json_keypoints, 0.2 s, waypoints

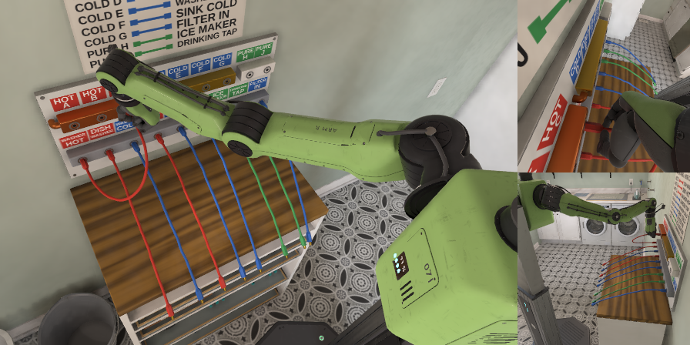R 619 -474 1145, 51 -10 -85, -85 -23 -48, 0, tips 17 38 105, 19 54 107, 6 45 63, -10 43 56. Base. Camera 407 214 1904, -12 -59 -80, -99 2 13
{"arm": {"points": [557.1, -461.6, 1247.2, 627.2, -471.4, 1149.8, 610.2, -475.9, 1140.1], "thumb": [16.8, 37.6, 105.3], "index": [19.1, 53.6, 107.3], "middle": [6.2, 44.9, 62.8], "ring": [-10.0, 42.7, 55.8]}, "base": [0.0, 0.0, 0.000]}

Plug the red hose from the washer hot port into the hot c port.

{"arm": {"points": [558.0, -466.8, 1247.5, 629.8, -477.4, 1151.3, 612.5, -482.0, 1141.2], "thumb": [20.8, 60.8, 88.8], "index": [24.2, 30.1, 88.7], "middle": [6.1, 45.0, 62.9], "ring": [-10.0, 42.6, 55.9]}}
